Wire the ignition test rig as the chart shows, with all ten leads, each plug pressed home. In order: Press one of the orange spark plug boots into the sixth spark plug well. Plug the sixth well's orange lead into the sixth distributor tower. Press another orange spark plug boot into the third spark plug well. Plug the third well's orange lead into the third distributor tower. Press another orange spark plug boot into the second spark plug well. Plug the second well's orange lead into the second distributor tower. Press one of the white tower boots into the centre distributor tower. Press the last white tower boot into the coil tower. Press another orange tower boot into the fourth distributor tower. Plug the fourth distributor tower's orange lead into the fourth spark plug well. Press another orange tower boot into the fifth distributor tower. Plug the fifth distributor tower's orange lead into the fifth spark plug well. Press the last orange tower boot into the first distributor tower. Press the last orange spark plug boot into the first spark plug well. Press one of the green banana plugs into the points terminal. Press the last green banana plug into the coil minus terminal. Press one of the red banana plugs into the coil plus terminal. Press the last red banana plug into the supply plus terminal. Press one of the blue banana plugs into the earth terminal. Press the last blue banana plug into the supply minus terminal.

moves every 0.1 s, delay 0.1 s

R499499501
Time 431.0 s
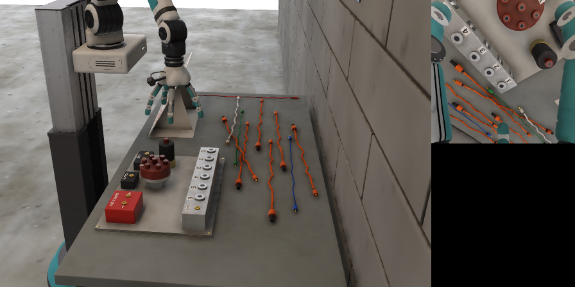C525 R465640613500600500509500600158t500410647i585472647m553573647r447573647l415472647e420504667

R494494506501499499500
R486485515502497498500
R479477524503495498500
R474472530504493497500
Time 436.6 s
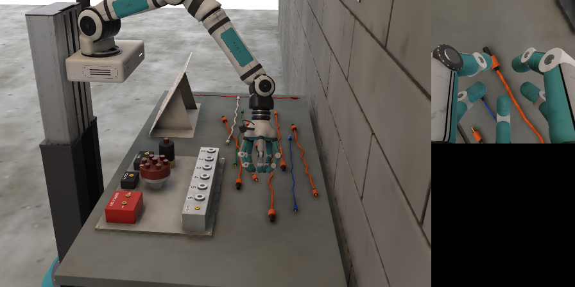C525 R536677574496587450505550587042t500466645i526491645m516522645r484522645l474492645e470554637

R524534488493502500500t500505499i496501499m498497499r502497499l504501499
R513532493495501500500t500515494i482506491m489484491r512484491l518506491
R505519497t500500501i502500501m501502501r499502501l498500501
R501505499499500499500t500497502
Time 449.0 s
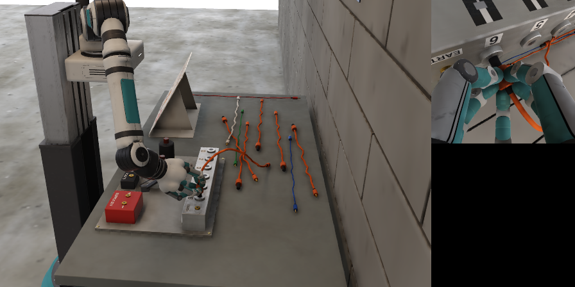C525 R484682559564562545551421534018t500487644i513496646m512515645r489515645l487496646e423562591

R500508502t500502499i492502496m496495497r504495497
R500507502l507502496
R500509502t500501500m496494497r504494497
R500510502l507500496
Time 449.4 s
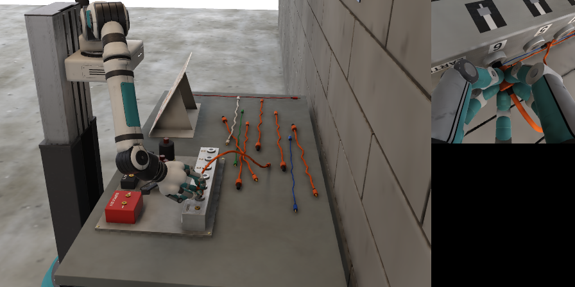C525 R484684559565562545551421534018t500488644i513497646m511516646r489516646l487498646e423565590

R501511503l507500496
R501508503
Ri493501496m496494497r503494497l506501497
hold
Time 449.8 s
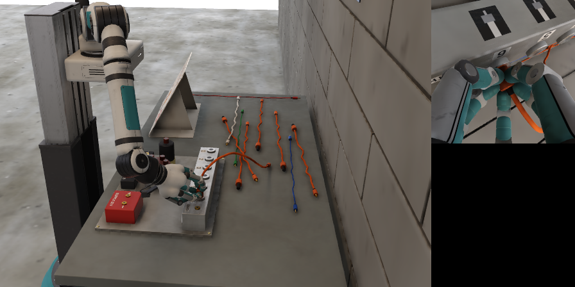C525 R484686559565561545551421534019t500488644i513497646m512517646r489517646l487498645e423567590

hold
hold
hold
hold
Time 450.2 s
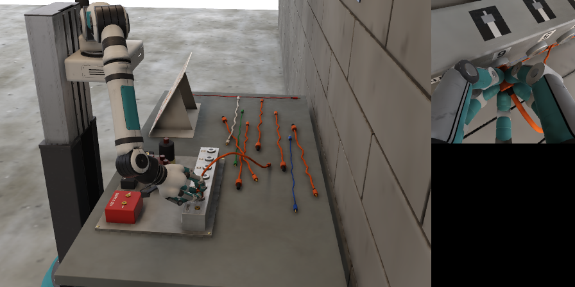C525 R484686559565561545551421534019t500488644i513498646m511517646r489517646l487498645e423567590

hold
hold
hold
hold
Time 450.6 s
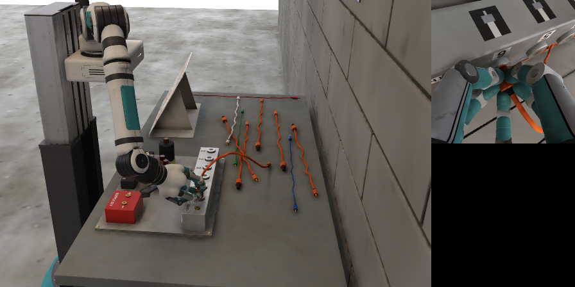C525 R484686559565561545551421534019t500488644i513498646m511517646r489517646l487498645e423567590

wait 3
Ri493501497
hold
Ri495500498m497495498r503495498l505500498
R500502502i498500499m499498499r501498499l502500499
R500499502i500500499m500501500r500501500l499500500
R500498502t500499500i501500500
R499498501m501501500r500501500
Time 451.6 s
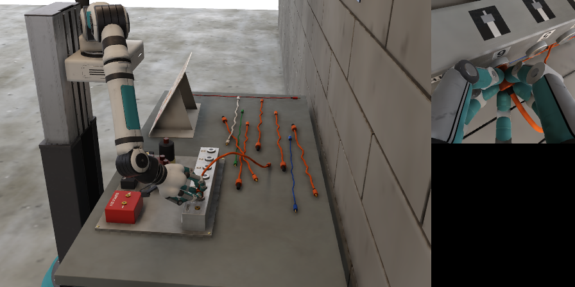C525 R484685559564562545551421534020t500488644i514497646m512517646r489517646l486497646e423566590

R496496499t500498500i501500500r499501500l499500500
R492492496t500497500i503499500m502503500r498503500l497499500
R488488493t500492501i508497500m504505500r496506500l492497500
R485485492t500487502i512495501m506508501r494508501l488495501
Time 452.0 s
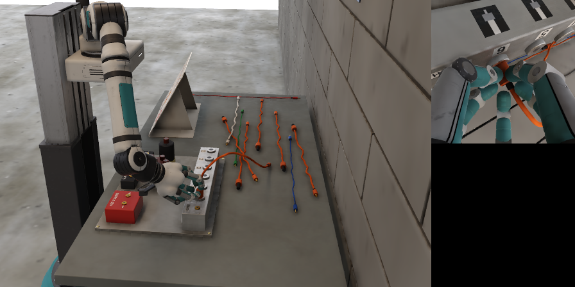C525 R481683557564562545552422534027t500484644i517496646m514520646r486520646l483496646e421564590

R483482489t500489502r495506501l490495501
R481481488t500493501i507497500m502503500r497503500
R487487492t500497501i503498500r499500500l497498500
Rm499498500r501498500
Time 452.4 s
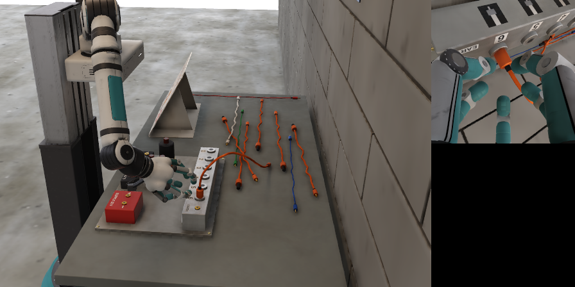C525 R474676553564562545552422534044t500472646i527492646m518525646r482525646l473492647e416560589

R499499501t500499500
hold
hold
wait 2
R497485500501502502500t500501500i499500500m499499500r501499500l501500500
